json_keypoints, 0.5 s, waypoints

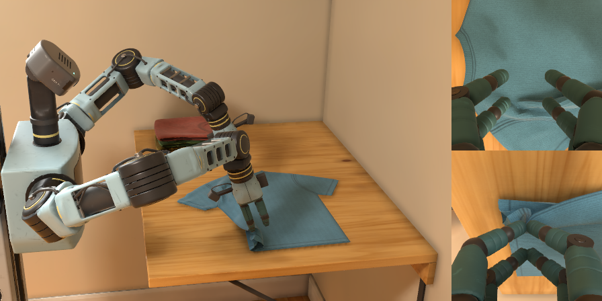R 546 -147 59, 31 0 -95, 1 100 0, 0, tips 18 -7 129, 19 7 129, -19 6 129, -19 -5 129. L 556 127 92, 41 0 -91, -1 -100 0, 39, tips 19 27 131, 19 -27 131, -19 -27 131, -19 27 131. Base. Camera 223 -1475 835, 16 90 -39, 98 -17 1
{"right": {"points": [508.8, -146.2, 172.8, 546.1, -156.8, 58.8, 546.3, -136.8, 58.8], "thumb": [18.3, -7.4, 129.3], "index": [18.6, 7.3, 129.2], "middle": [-18.6, 5.5, 129.4], "ring": [-18.6, -5.0, 129.4]}, "left": {"points": [506.9, 127.8, 201.1, 555.8, 98.1, 91.7, 556.3, 156.6, 91.7], "thumb": [18.6, 27.3, 130.9], "index": [18.6, -27.4, 130.7], "middle": [-18.6, -27.4, 130.9], "ring": [-18.6, 27.2, 130.8]}, "base": [0.0, 0.0, 0.000]}

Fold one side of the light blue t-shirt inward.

{"right": {"points": [459.8, -145.5, 166.7, 511.4, -155.9, 58.4, 511.6, -135.9, 58.4], "thumb": [18.4, 3.5, 124.3], "index": [18.6, -9.8, 120.2], "middle": [-18.6, -12.5, 119.4], "ring": [-18.6, 13.0, 119.4]}, "left": {"points": [427.9, 116.0, 192.4, 480.2, 79.5, 84.5, 480.9, 152.2, 84.7], "thumb": [18.6, 34.6, 130.9], "index": [18.6, -34.3, 130.7], "middle": [-18.6, -34.8, 130.9], "ring": [-18.6, 34.0, 130.8]}, "base": [0.0, -0.1, 0.000]}
